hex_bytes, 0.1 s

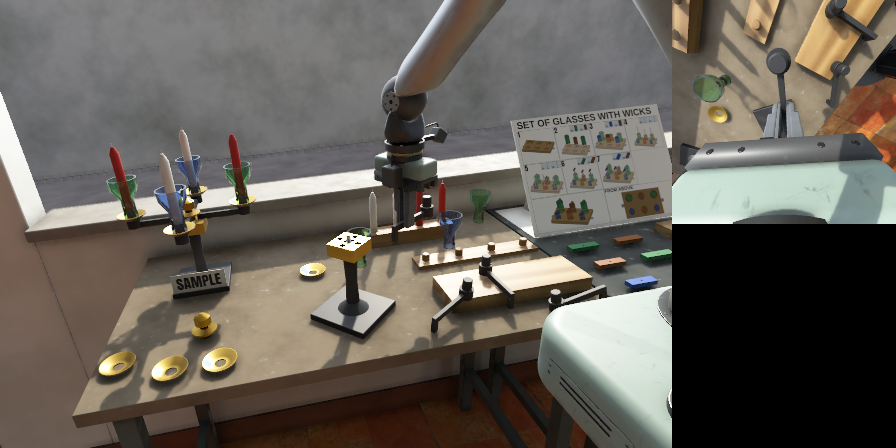R 108 323 746, 0 100 2, 66 2 -75, 7. Base. Camera 488, -3 40 92, 100 7 0

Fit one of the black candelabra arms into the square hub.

73676676D7F07F0733FFF800800800
